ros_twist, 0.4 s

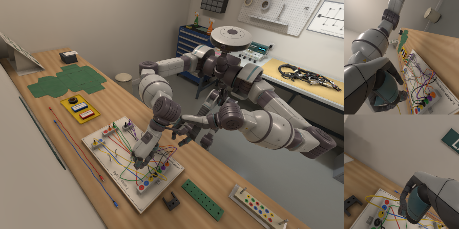R 918 134 179, 4 -1 -100, 100 -1 4, 0, tips 23 50 134, 28 64 136, 9 56 78. L 751 165 225, 60 -10 -79, 0 99 -13, 10, tips 22 -36 153, 23 -79 155, 9 -54 93. Base. Camera 1136 402 777, -59 -45 -67, -68 73 11

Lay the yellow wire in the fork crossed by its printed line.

right_twist: {linear: {x: -0.011, y: -0.056, z: -0.074}, angular: {x: 0.00, y: 0.00, z: 0.00}}
right_gripper: {position: 0.000}
right_thumb: {thumb_x: 0.000, thumb_y: 0.000, thumb_z: 0.000}
right_index: {index_x: 0.000, index_y: 0.000, index_z: 0.000}
right_middle: {middle_x: 0.000, middle_y: 0.000, middle_z: 0.000}
left_twist: {linear: {x: 0.000, y: 0.000, z: 0.000}, angular: {x: 0.00, y: 0.00, z: 0.00}}
left_gripper: {position: 0.010}
left_thumb: {thumb_x: 0.000, thumb_y: 0.000, thumb_z: 0.000}
left_index: {index_x: 0.000, index_y: 0.000, index_z: 0.000}
left_middle: {middle_x: 0.000, middle_y: 0.000, middle_z: 0.000}
cmd_vel: {linear: {x: 0.000, y: 0.000}, angular: {z: 0.000}}
